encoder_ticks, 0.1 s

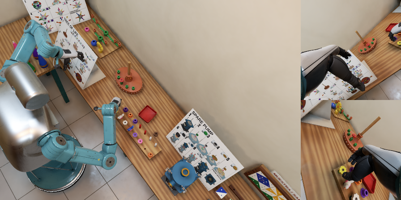R joints 50 33 -35 121 43 -90 21, 511 -138 94, 0 0 -100, 85 52 0, 40, tips 15 20 124, 21 74 126, 4 74 125. L joints 114 39 -59 132 83 -114 86, 421 142 321, 0 0 -100, -100 0 0, 96, tips 15 12 123, 21 -106 124, 4 -106 125. Torso joints 202. Base. Camera 172 -709 1532, 35 30 -89, 78 -61 10
2621,2425,1653,3429,2540,1026,2285,40,15,20,124,21,74,126,4,74,125,3342,2489,1381,3545,2996,755,3025,96,15,12,123,21,-106,124,4,-106,125,202,0,0,2048

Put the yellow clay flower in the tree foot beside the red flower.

2614,2426,1651,3427,2535,1033,2282,40,15,20,124,21,74,126,4,74,125,3342,2489,1381,3545,2996,755,3025,96,15,12,123,21,-106,124,4,-106,125,202,0,0,2048
